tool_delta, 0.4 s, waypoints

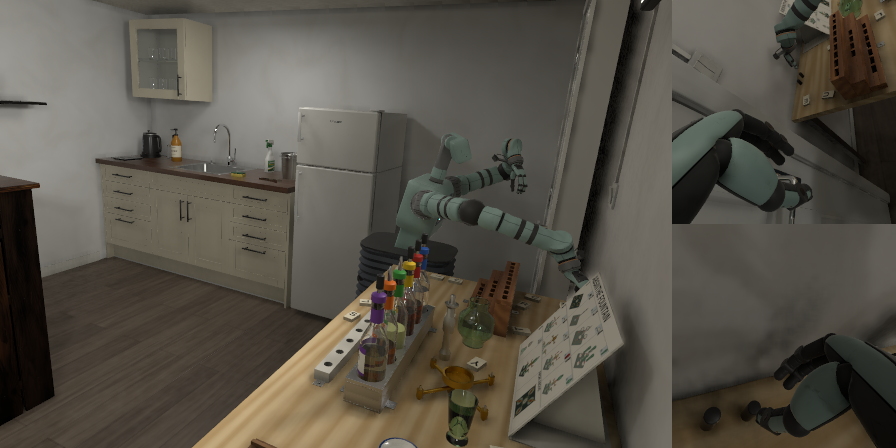R 811 540 1253, 22 97 5, 21 1 -98, 31, tips 13 17 104, 18 61 105, 3 61 105. L 803 288 1881, 0 100 0, -23 0 97, 32, tips 13 -17 105, 18 -62 105, 3 -62 106. Base. Camera 1448, 2 25 97, 100 -6 0

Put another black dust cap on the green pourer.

R499509512499501500499t500499501i500500500m500500500 L500500499500500500499t500500500m500500500 B500500500
